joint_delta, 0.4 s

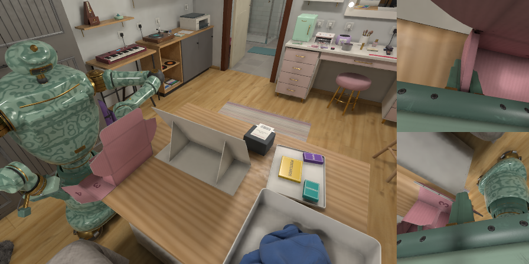R joints 111 61 -99 114 -98 82 -111, 480 -213 52, -2 36 -93, -67 -69 -26, 0. L joints 107 45 -101 129 88 -98 120, 503 167 21, 44 3 -90, 4 -100 -1, 9. Torso joints 196. Base. Camera 1172 -288 727, -47 63 -62, 81 58 -2

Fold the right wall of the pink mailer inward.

R517450524509505512561500 L489498491506468498511498 T499 B500500500
